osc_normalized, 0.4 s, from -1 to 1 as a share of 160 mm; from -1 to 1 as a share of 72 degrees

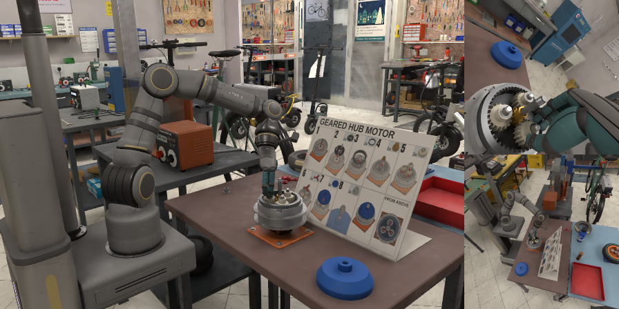R 389 -138 121, -3 -1 -100, -73 -68 3, 16, tips 12 24 104, 18 54 106, 3 52 105. Base. Camera -260 -860 520, 57 77 -29, 80 -60 -4

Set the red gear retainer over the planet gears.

[0.173, 0.308, 0.347, -0.010, 0.007, 0.194, 0.10, -0.001, -0.049, 0.000, 0.001, 0.066, -0.005, 0.000, 0.059, 0.000, 0.000, 0.000, 0.000]
